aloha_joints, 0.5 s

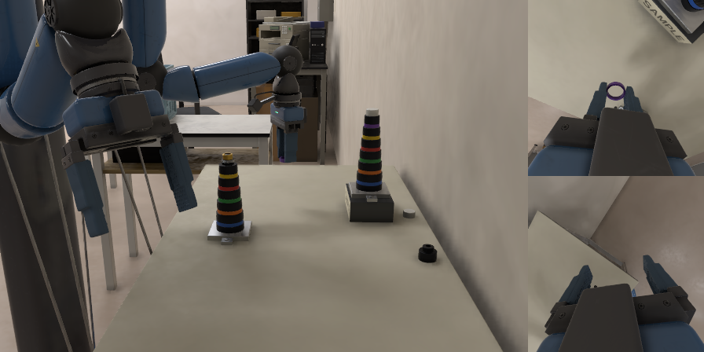R joints 30 -8 132 0 -100 0, 395 -398 277, 36 -21 -91, -50 -87 0, 94. L joints 30 -11 112 0 -101 9, 330 359 136, 0 1 -100, 63 -78 0, 33. Torso joints 831. Base. Camera 689 -862 480, -31 90 -30, 95 32 -1
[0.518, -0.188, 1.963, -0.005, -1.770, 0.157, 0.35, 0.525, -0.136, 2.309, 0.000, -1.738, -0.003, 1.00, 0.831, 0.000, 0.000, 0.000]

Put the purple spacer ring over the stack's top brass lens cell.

[0.192, -0.331, 2.245, -0.001, -1.914, 0.693, 0.25, 0.526, -0.135, 2.309, 0.001, -1.739, -0.003, 1.00, 0.831, 0.000, 0.000, -0.001]
